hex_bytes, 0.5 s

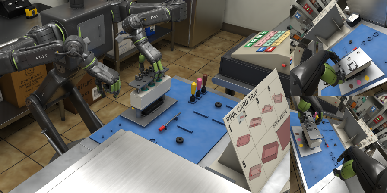R -126 688 1067, 0 100 0, 100 0 -5, 15, tips 15 26 124, 15 68 125, 6 44 74, -10 40 66, -22 39 60. L 21 724 1275, 0 100 1, -79 -1 62, 52, tips 15 -13 125, 23 -79 125, 6 -79 125, -10 -43 56, -22 -42 51. Base. Camera 908, 0 55 84, 100 0 0

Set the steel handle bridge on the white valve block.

800800800800800800D9480080080080080080080080080080080080080080080080481384C8008008009D27FA7F67F48008008008037F3804800800800800800800800800800
